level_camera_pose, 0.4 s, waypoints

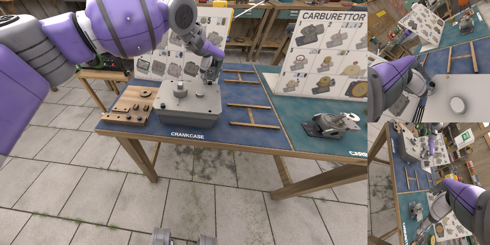R 413 112 110, 35 91 23, -54 0 84, 96, tips 15 -12 123, 21 106 124, 4 106 125, -13 107 122. L 95 247 404, 4 100 2, -88 5 -47, 11, tips 15 -29 124, 14 -66 127, 7 -43 74, -10 -40 66. Base. Camera 354, 0 77 63, 100 0 0
R603528277535591523446500584096t500500500i500500500m500500500r500500500 L524562351504600502412505453011t500500500i500500500m500500500r500500500 B500500500

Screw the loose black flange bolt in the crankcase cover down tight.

L524562351502600504448505415011i499500500
